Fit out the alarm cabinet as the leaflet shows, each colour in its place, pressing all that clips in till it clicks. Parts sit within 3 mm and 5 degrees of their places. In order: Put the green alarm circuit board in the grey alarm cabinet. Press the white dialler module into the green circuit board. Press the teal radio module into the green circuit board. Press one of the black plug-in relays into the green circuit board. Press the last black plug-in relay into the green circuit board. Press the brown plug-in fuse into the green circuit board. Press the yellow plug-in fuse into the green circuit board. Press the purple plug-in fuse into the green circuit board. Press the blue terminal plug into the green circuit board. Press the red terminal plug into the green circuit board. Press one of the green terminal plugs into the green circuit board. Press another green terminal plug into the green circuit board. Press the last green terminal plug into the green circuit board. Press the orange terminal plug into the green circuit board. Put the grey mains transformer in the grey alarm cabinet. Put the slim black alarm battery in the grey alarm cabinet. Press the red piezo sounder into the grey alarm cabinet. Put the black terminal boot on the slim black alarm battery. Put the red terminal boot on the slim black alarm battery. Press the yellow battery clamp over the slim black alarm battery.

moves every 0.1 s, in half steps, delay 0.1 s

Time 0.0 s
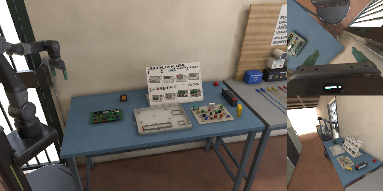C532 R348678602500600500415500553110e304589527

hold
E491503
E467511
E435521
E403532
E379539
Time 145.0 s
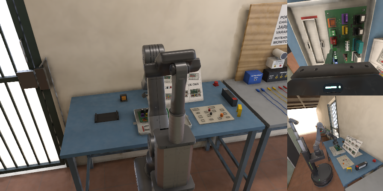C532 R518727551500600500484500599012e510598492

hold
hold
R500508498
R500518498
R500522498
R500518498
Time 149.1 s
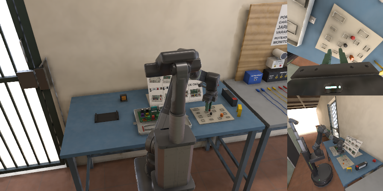C532 R607722552499600500575501567024e550608501

R596506499498532498500
R575512501500526498500
R549518500502518498500
R525520499500508500500
R509514498500502500500
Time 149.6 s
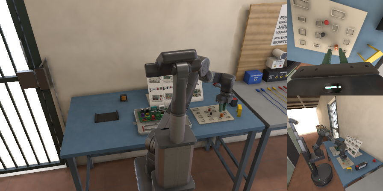C532 R628726553499600500589501546024e564618505

R500506498
R496502497
R498500500
hold
hold
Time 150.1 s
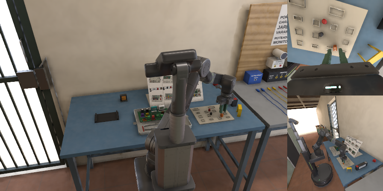C532 R629728553499600500589501546024e566620506

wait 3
R496498497
hold
hold
R498496500
hold
R498500498
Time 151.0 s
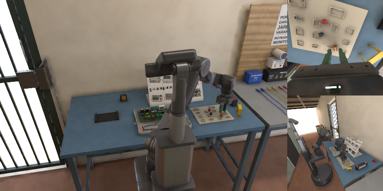C532 R628727553499600500589501546024e565620506

R498506498
R498514500500502498500
R498522500
R498528498
R500522498
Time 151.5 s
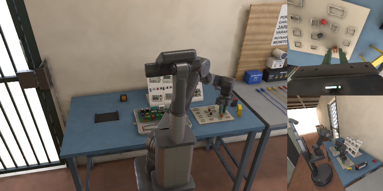C532 R628732553500600500589500545024e566621507

R498512498
R498504498
hold
hold
R498498500500500500476
hold
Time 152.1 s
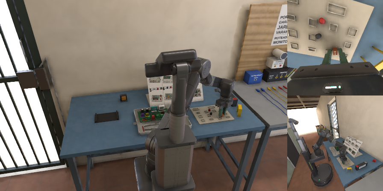C532 R628735553500600500589500545024e567622508

hold
hold
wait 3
R498490498
R496480497
R480458496500496500500
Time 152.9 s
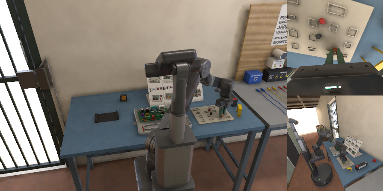C532 R628734553500600500589500545012e567622508

R458442497500488500500
R421446496500478500500
R391462494500470500500
R375480493500468500500
R371492492500466500500
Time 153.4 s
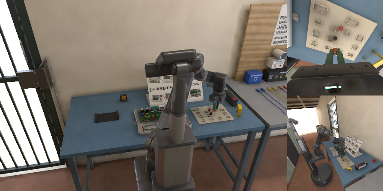C532 R612722552501600500581499559012e554611502

R373496492500464502500
R373498492500466502500
R371498494500466500500
R371498494500464500500
R371498494500466502500
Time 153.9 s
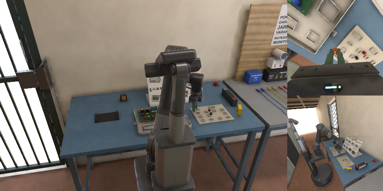C532 R576721551501600500557499582012e535601495

R371498494500466502500
R371500494500464502500
R371500494500464502500
R373498494500466502500
R373498494500466500500
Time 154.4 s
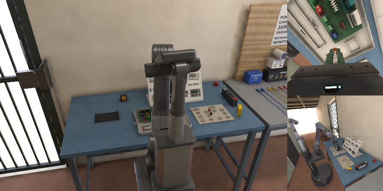C532 R540721549501600500526500597012e519596488

R375500495500466500500
R376502495500466502500
R389504495500470502500
R403508496500474502500
R429516498500482502500
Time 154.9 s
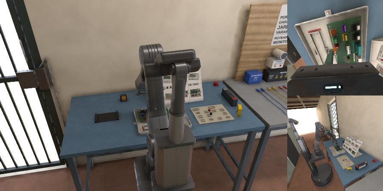C532 R507722548502600500494500600012e506595484

R457520499500488502500
R482518500
R496512501
R500506500
hold
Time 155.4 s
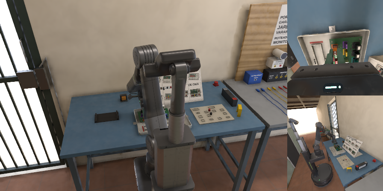C532 R496726547501600500484500599012e501597488

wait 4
R502500500
hold
hold
hold
R500506498
R501512496502498502500
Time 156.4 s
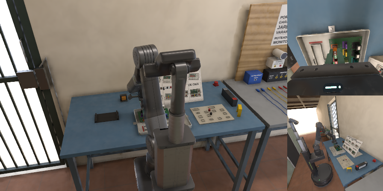C532 R496727547501600500484500599012e501597488

R501516496
R500516498
R500516498
R500514498
R500514498
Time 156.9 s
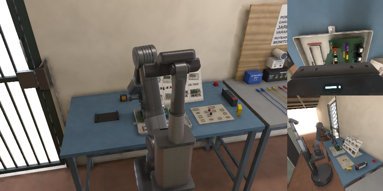C532 R496731547500600500483499599012e500599491

R500516498
hold
hold
hold
R500502498
R500498498
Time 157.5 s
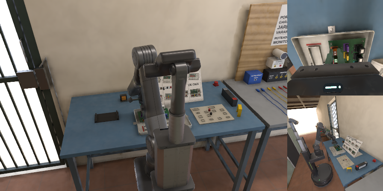C532 R496732547500600501483499599012e499599492

R500496498
hold
hold
R500496498500500500515
hold
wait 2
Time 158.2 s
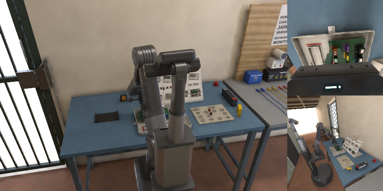C532 R496732547500600500483500599024e499599492

hold
hold
R502494498
R502482498
R500474498
R500472498
